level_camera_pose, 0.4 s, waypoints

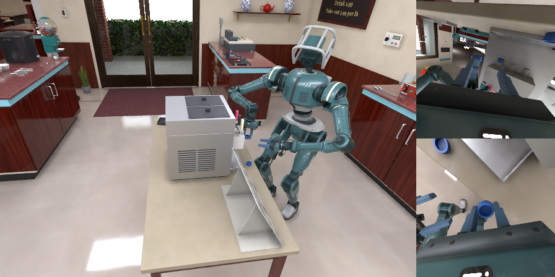R 298 829 1413, -3 100 -4, -89 -1 45, 34. L 384 838 1350, -93 10 36, -36 0 -93, 56. Base. Camera 944, 2 52 86, 100 -3 0
R575707603497600496411499545034 L596710588407510536464500407056 B500500500

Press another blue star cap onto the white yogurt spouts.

R580707595496600494407499537000
